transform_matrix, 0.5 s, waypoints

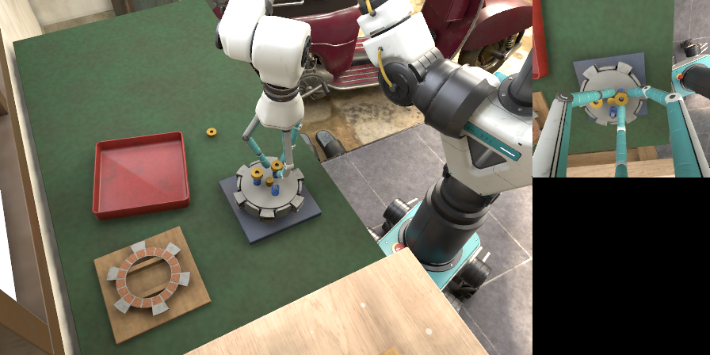R 427 -281 100, 0 0 -100, -58 81 0, 25, tips 0 -19 199, 16 9 200, -17 10 199. Camera 814 87 787, -41 -42 -81, -73 68 2
matrix: -0.813 -0.583 0.001 0.427 -0.583 0.813 0.003 -0.281 -0.003 0.002 -1.000 0.100; gripper: 0.025; thumb: 0.000 -0.019 0.199; index: 0.016 0.009 0.200; middle: -0.017 0.010 0.199

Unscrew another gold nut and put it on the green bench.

matrix: -0.813 -0.583 0.002 0.427 -0.583 0.813 0.003 -0.281 -0.003 0.001 -1.000 0.100; gripper: 0.024; thumb: 0.000 0.011 0.188; index: -0.021 -0.013 0.181; middle: 0.021 -0.011 0.181
